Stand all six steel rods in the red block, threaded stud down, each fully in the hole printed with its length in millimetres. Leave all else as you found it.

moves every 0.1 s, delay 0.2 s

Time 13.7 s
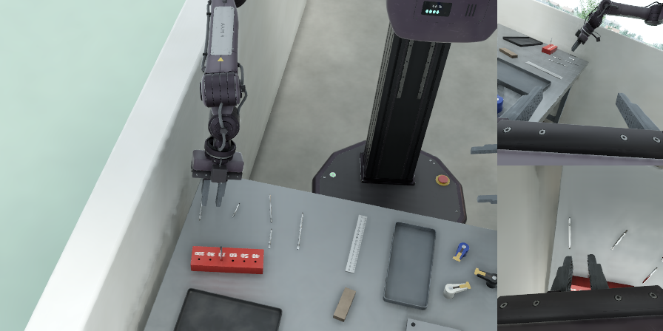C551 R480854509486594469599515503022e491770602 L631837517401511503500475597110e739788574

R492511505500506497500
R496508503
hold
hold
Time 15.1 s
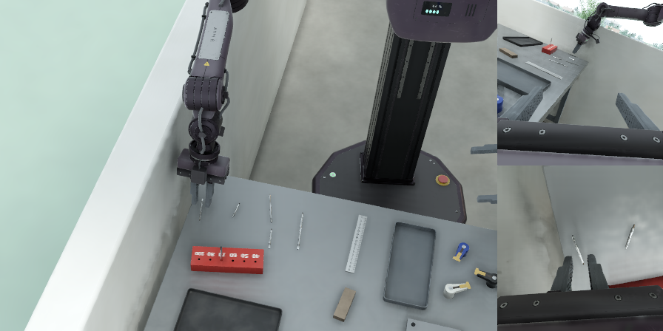C551 R475859512493596473597500474022e491771601 L631837517401511503500475597110e739788574

R501513501
R500509501
R501507501e500497496
R501505501e500498497
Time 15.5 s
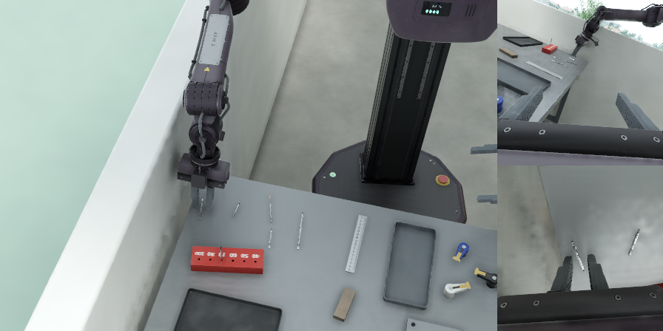C551 R475863512493596473597500474022e491772600 L631837517401511503500475597110e739788574

hold
hold
R500502501500500500478
hold
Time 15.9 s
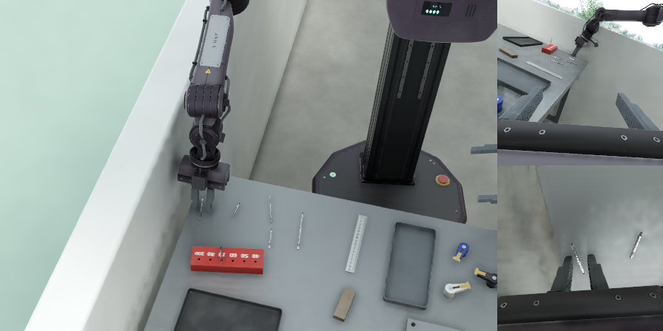C551 R475864512493596473597500474022e491772599 L631837517401511503500475597110e739788574

hold
hold
hold
hold
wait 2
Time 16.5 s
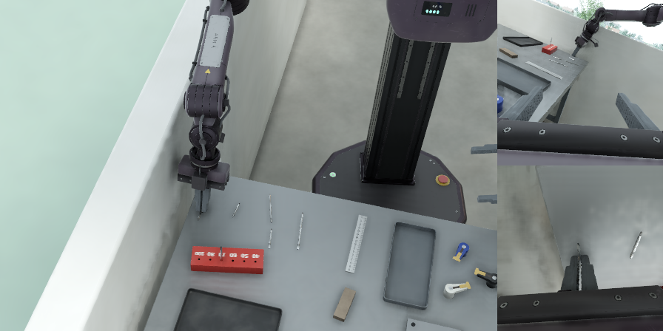C551 R475864512493596473597500474003e491772599 L632837517401511503500475597110e739788574

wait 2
R505496500
R509490498500498502500
R512487493499487510500
R514488488499474519500
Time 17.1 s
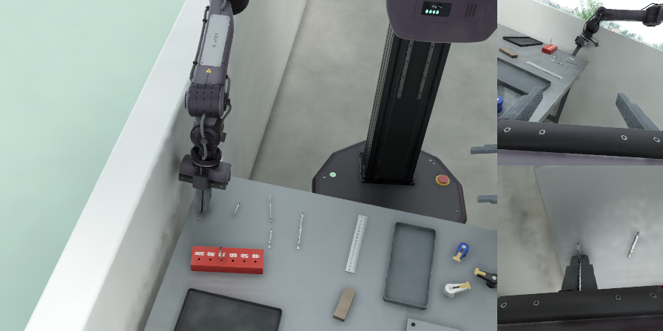C551 R477863512493596473597500475003e491772600 L631838517401511503500475597110e739788574

R515489484500469524500
R514488481501470526500
R513488479503471527500
R511488478505471527500
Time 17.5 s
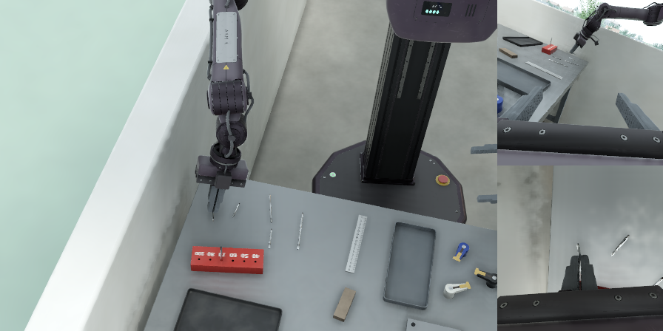C551 R483858506477591466595529512003e491771600 L631837517401511503500475597110e739788574

R509488477507472528500
R507489477509474529500
R506489476510475529500
R506490477512476529500e507502477
